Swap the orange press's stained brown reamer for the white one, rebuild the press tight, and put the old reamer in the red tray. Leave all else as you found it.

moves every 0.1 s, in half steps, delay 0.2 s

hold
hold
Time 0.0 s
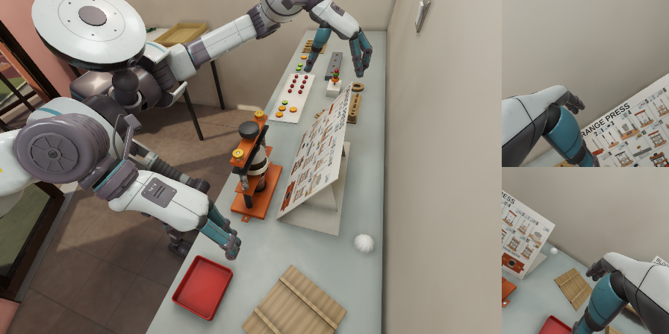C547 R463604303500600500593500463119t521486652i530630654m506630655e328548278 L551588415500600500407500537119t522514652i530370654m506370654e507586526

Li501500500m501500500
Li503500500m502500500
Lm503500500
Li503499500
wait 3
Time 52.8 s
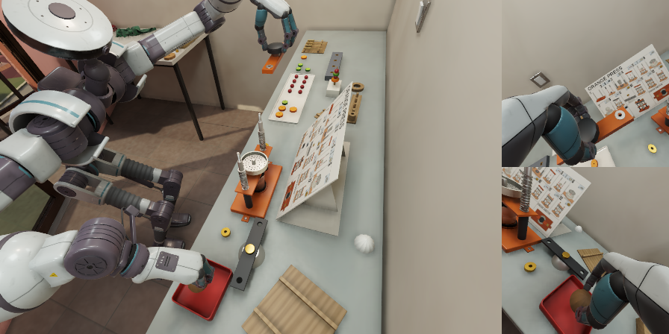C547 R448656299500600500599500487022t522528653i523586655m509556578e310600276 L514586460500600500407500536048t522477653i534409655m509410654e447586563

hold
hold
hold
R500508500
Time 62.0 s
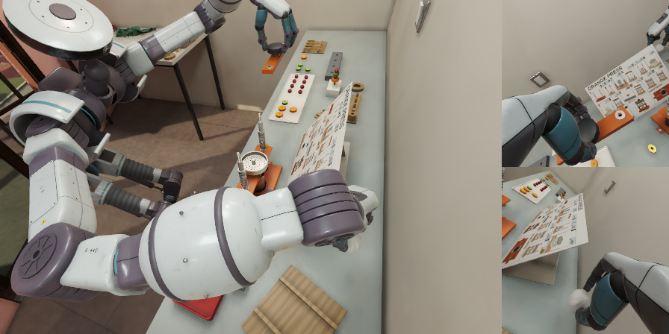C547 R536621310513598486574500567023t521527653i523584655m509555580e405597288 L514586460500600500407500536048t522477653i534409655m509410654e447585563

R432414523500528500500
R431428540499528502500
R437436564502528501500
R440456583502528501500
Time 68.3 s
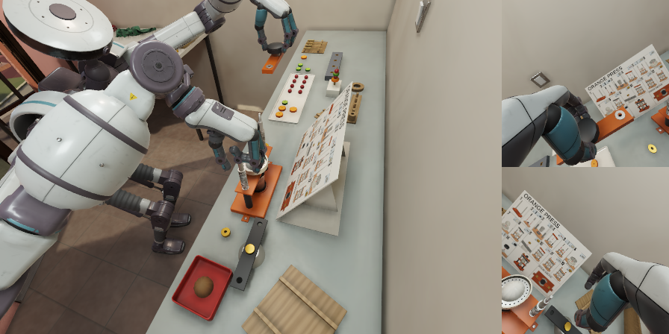C547 R483605339498600491597500477030t522523653i522593655m509554592e377590277 L514586460500600500407500536048t522478653i534409655m510410654e447586563

R494600459507510498500
R494600459505508497500
R494602459505508497500
R494602461507510498500
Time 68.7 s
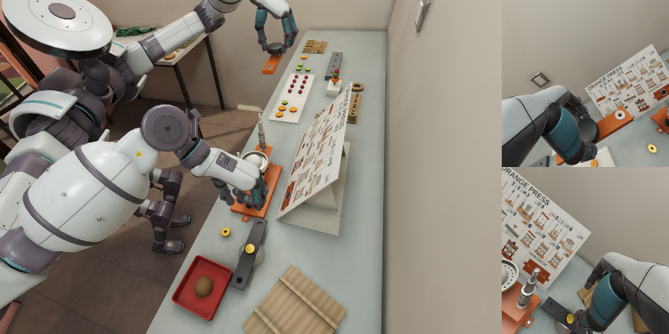C547 R482627329499600496596500470030t522523653i522593655m509554592e365598273 L514586460500600500407500536048t522478653i534410655m510410654e447585563

R495598465507508498500
R496594470
R496576482501502498500
R498554493
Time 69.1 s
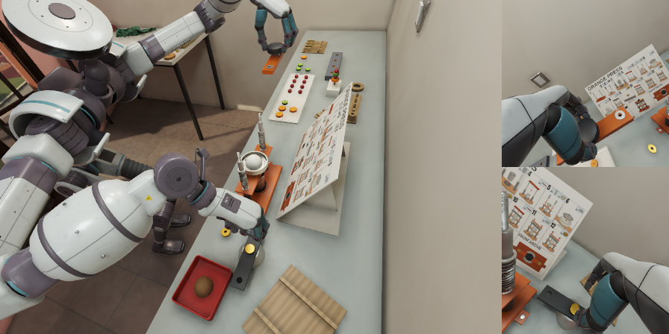C547 R481648321500600500594500465030t522523653i522593655m509554592e357603272 L514586460500600500407500536048t522478653i534410655m510410654e447585563

R498528499
hold
R499500502
hold
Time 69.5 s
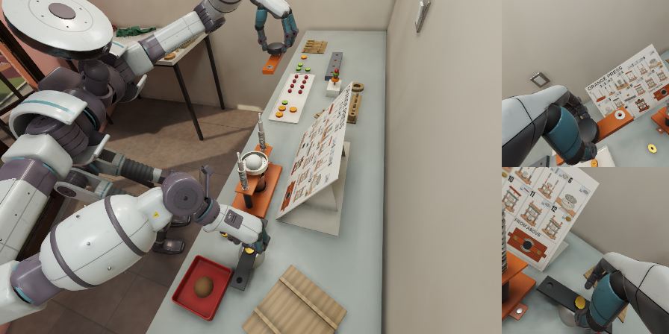C547 R481656321500600500594499465030t522523653i522593655m509554592e355604271 L514586460500600500407500536048t522478653i534410655m510410654e447585563

R500500500
Rt500496501i501505501m499500505
Rt500485502i502514502m498507527
Rt500474501i505525501m497534553
Rt500470498i509529498m500563554
Rt500476497i505521497m502567534
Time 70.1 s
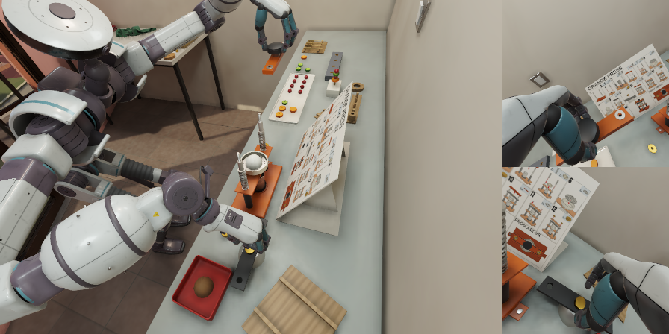C547 R481656321500600500594499465044t521515655i523603656m507556609e355604271 L514586460500600500407500536048t522478653i534410655m510410654e447585563

Ri507513497m502546510 Lt501470493m499513496
Ri504505499m502521501
hold
Rm500503500
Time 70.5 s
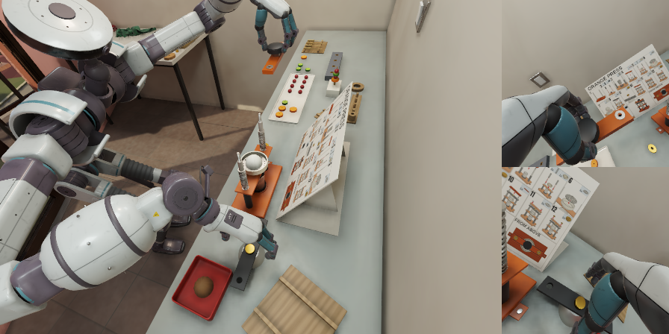C547 R481656321500600500594499465119t521487652i532629654m509626655e355604271 L514586460500600500407500536048t522478653i534409655m509410654e447585563

hold
R500502500t500506502i500498501m500499500
R498516499t500510502i500495501m500495500
R499530498t500513501i500492501m500491500
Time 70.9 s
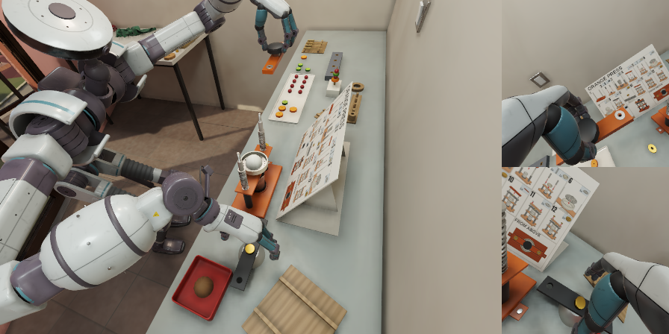C547 R481656321500600500594499465119t521487652i534630654m509630655e355604271 L514586460500600500407500536048t522478653i534409655m509410654e447585563

R499540498t500512500i500490500m500489500
R499542498t500509500i500490500m500489500
R499540498t500503500i500490500m500489500
R500534500t500503500i500496500m500495500
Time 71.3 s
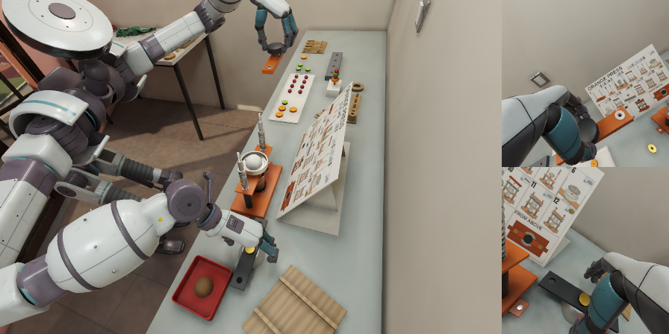C547 R481664320500600500594500465096t522502653i533617655m509618655e355606271 L514586460500600500407500536048t522478653i534409655m509410654e447585563

R500524500t499500500i500501500m500501500
R500516500t500506500i500499500m500499500
Rt500501500i500499500
Rt500502500i500499500m500498500
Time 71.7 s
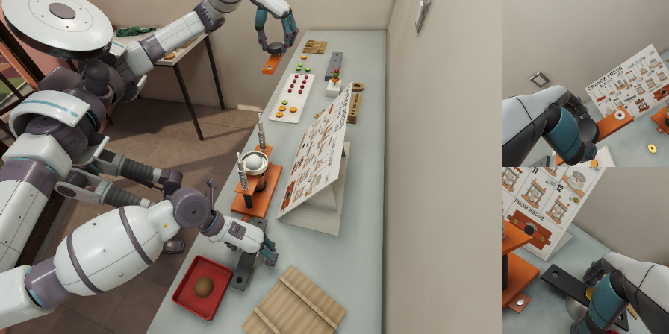C547 R481670320500600500594500465090t521504654i533614655m509614655e355606271 L514586460500600500407500536048t522478653i534409655m509410654e447585563

Rt500508500i500495500m500495499
Rt500499500i500499500m500499500
R498500499t500499500m500499500
Rt500500499i500498500m500497501
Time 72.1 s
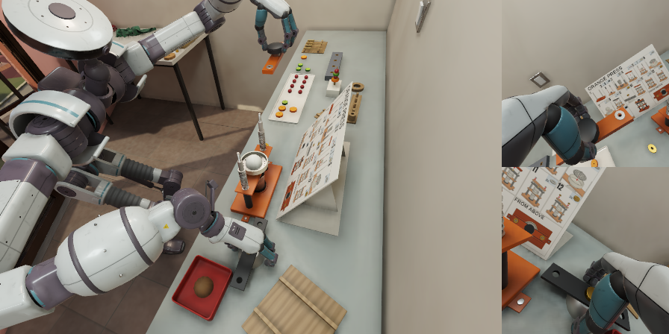C547 R481670320500600500594499465080t522510654i533610655m509610654e355607271 L514586460500600500407500536048t522478653i534409655m509410654e447585563

Rt500503500i500496500m500495500
Rm500495500
Rt500505500i500496500m500495500
Ri500496500m500495500
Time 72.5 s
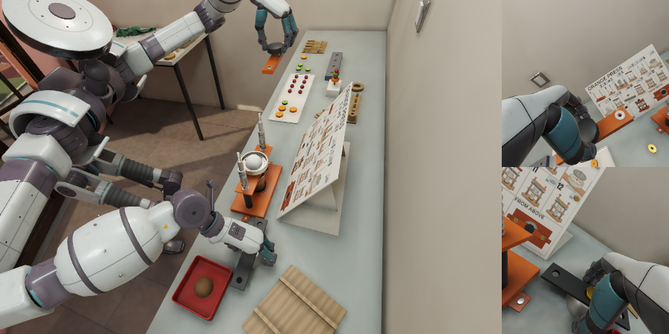C547 R481670320501600500594499465077t522510653i533607655m509606655e355607271 L514586460500600500407500536048t522478653i534410655m509410654e447585563

Ri500496500m500495500
Rt500498500i500496500m500499500
Ri500496500
Rt499500500i500501500
Rt500514500i500495500m500493499
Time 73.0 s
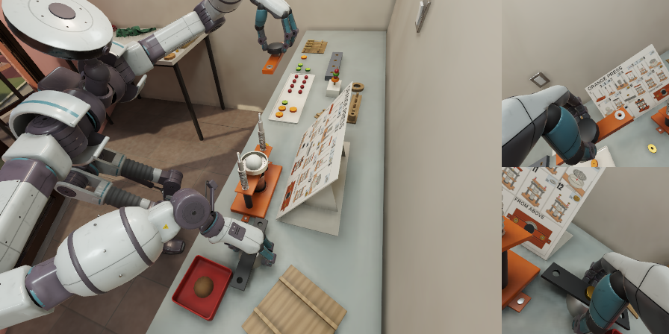C547 R481670320501600500594499465072t521511653i533602655m509603655e355607271 L514586460500600500407500536048t522478653i534409655m509410654e447585563

Rt501528497i499489499m500487497
Rt503538494i499482498m500482496
R500498500
R500494500t503537493i499481498m499481496
R500480500
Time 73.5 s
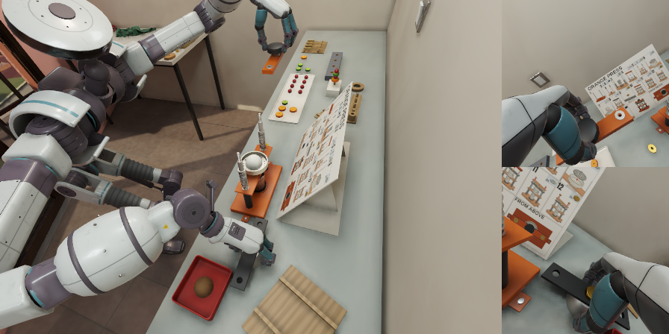C547 R481670320500600500594500465066t521515654i534601655m509601655e355606271 L514586460500600500407500536048t522478653i534409655m509410654e447585563

R500464500
R500446500
R499430502
R499414502
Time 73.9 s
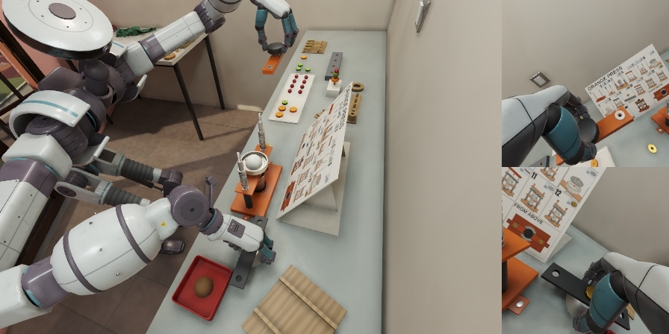C547 R481663320501600500594499465066t522515654i534601655m508601655e355606271 L514586460500600500407500536048t522478653i534409655m509410654e447585563

R500400500
R502394501
R501392502
R501392504
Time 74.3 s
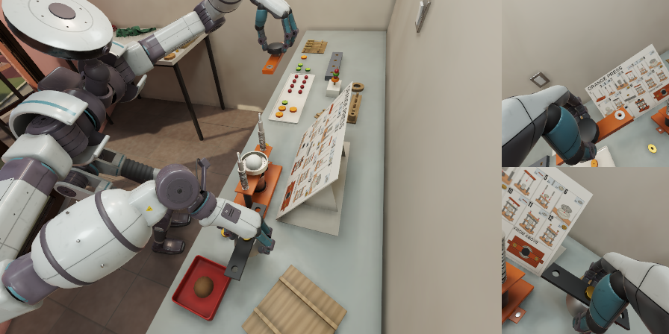C547 R481643320501600500594499465066t522515654i534601655m508601655e356603271 L514586460500600500407500536048t522478653i534409655m509410654e447585563

R501392502
R499392502501502502500
R501392502
R502392507500500500500
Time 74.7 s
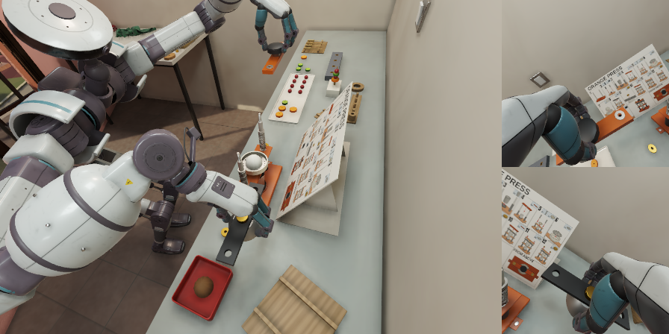C547 R481620321500600500593500464066t522515654i534601655m508601655e362600272 L514586460500600500407500536048t522478653i534409655m509410654e447585563

R502396515
R504410540
R509432569e545432518 Le502498501
R511462590e544430520
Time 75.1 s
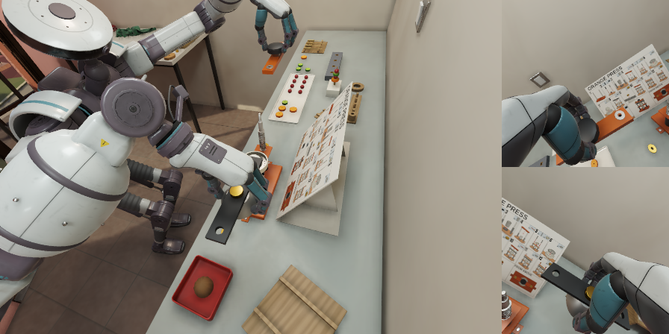C547 R481598325501600501593500464066t522515654i534601655m508601655e372596275 L514586460500600500407500536048t522478653i534409655m509410654e447585563

R512474611e559438526
R511486621e574456532
R511496613e570468531
R511500604e571472536
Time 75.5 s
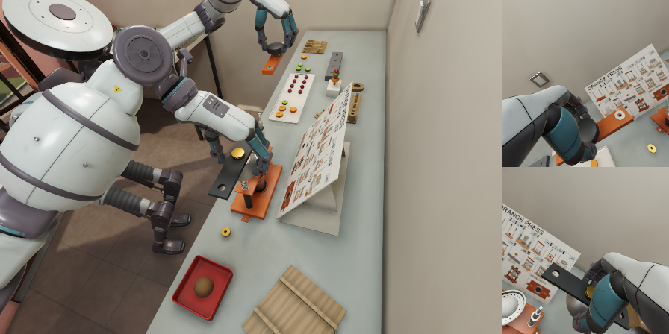C547 R484593346500600500593500464066t522515654i534601655m508601655e384585280 L514586460500600500407500536048t522478653i534410655m509410654e447585563

R511500604e574472540
R511506604e572474542
R511514600
R506536572
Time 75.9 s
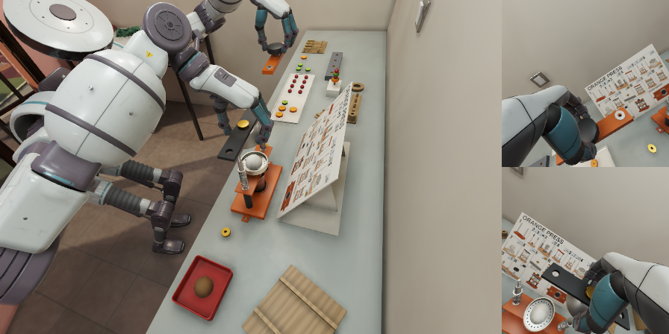C547 R486594369500600500593500464066t522515654i534601655m508601655e400579288 L514586460500600500407500536048t522478653i534410655m509410654e447585562

R504554540
R500552515
R498540501
R498520499e493504494
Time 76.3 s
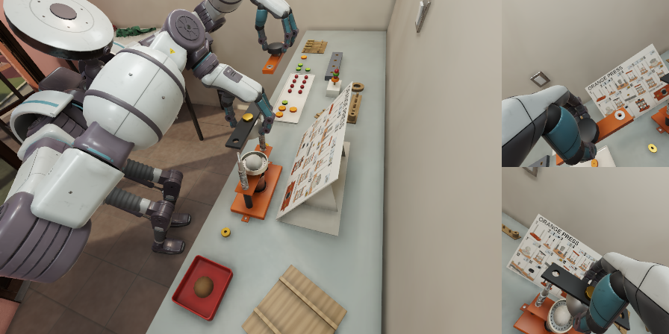C547 R488604380500600500593500464066t522515654i534601655m508601655e407580292 L514586460500600500407500536048t522478653i534410655m509410654e447585563

R498506499
hold
hold
R500498500
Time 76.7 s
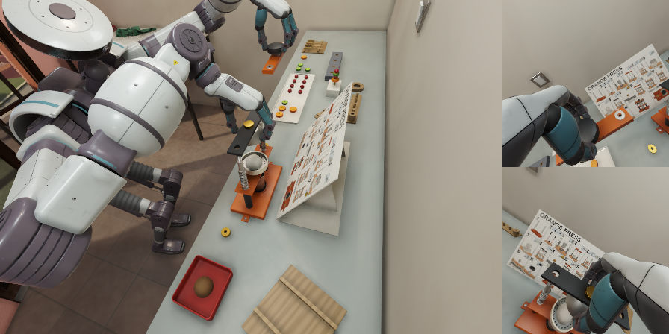C547 R487607379500600500593500464066t522515654i534601655m508601655e406581291 L514586460500600500407500536048t522478653i534410655m509410654e447585563

hold
hold
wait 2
R498500499
R498504499
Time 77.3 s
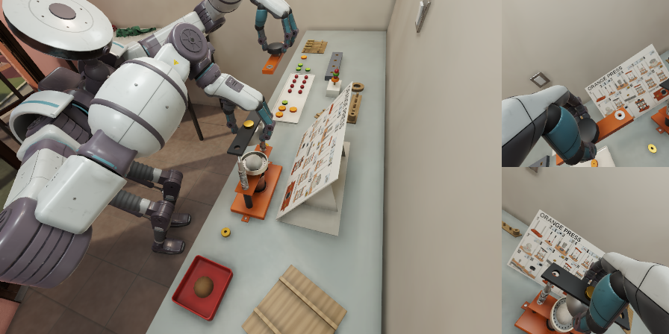C547 R487607379500600500593500464066t522515654i534601655m508601655e406581292 L514586460500600500407500536048t522478653i534410655m509410654e447585563

R498510499t501536493m501481496
R498516499
R498524499
R498528501
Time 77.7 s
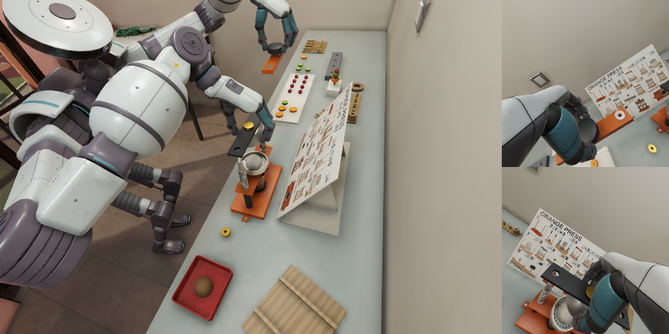C547 R487609379500600500593500464066t521515654i534601655m510601655e406582291 L514586460500600500407500536048t522478653i534410655m509410654e447585563

R498526501
R500522500
R500514500t503536493
R498510499
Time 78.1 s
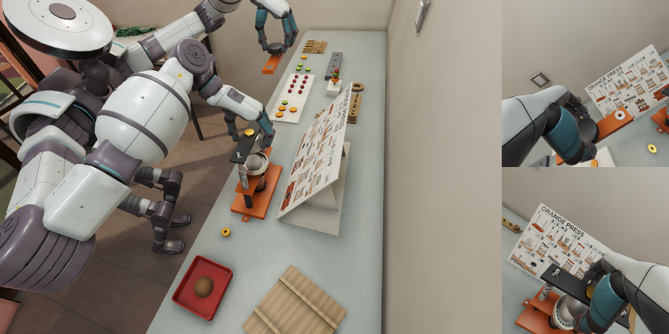C547 R487615379500600500593500464066t520515654i534601655m510601655e406585290 L514586460500600500407500536048t522478653i534410655m509410654e447585563

R498510499
R498510499
R498506499
R500502500t504537492i497482497
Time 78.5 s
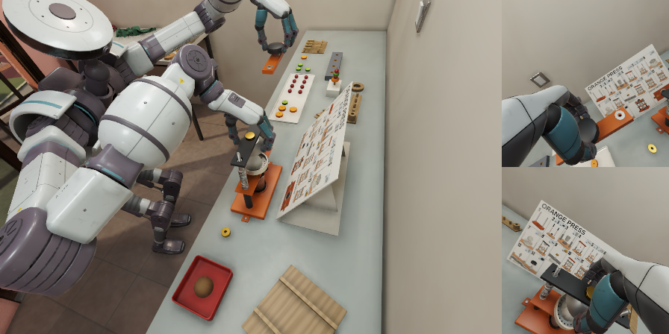C547 R487618379500600500593500464066t521515654i535601655m510601655e405586290 L514586460500600500407500536048t522478653i534410655m509410654e447585563

Lt500470493m500512496
hold
hold
R498494499
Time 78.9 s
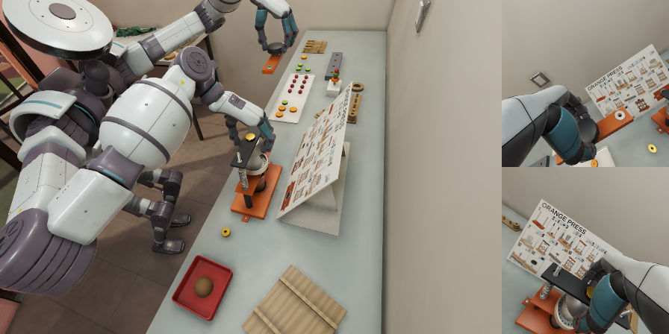C547 R487618379500600500593500464066t522515653i534601655m510601655e405587290 L514586460500600500407500536048t520477653i534410655m509409654e447585563

R498488499
R498486499 Lt503471493
R499488502
R499492502
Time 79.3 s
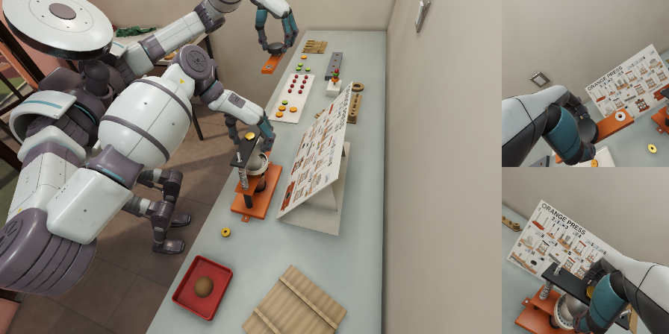C547 R487616379500600500593500464066t522515653i534601655m510601655e405586290 L514586460500600500407500536048t520477653i534410655m509409654e447585563

Re499492502
hold
hold
hold
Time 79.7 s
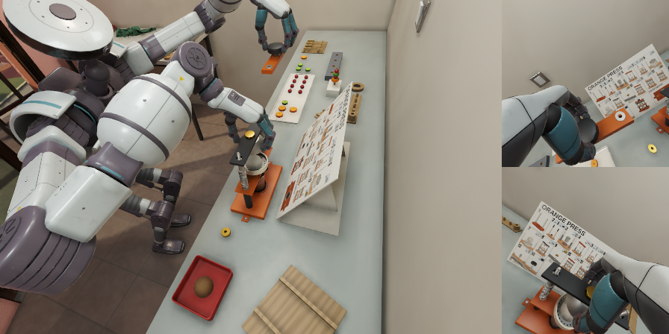C547 R487616380500600500593500464066t522515653i534601655m510601655e406585290 L514586460500600500407500536048t520477653i534410655m509409654e447586563

hold
R500498500498500499500 Lt504471493i497515496
R500498500496500501500
R498500499
hold
